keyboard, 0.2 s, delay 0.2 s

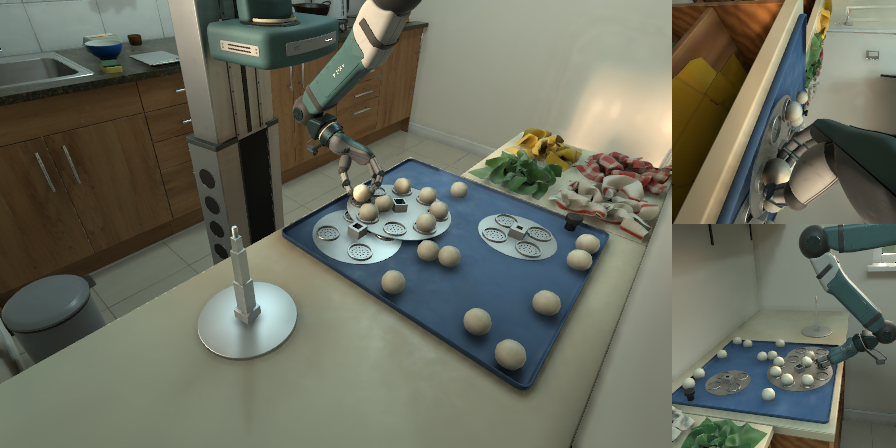R 73 452 767, 9 59 -80, 99 0 11, 35, tips 15 22 124, 21 72 125, 4 71 125. Base. Camera 494, 2 59 81, 100 -3 0

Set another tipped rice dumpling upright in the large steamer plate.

> d14 r18 s17 i3 e2 x16 thumb -1 1 0
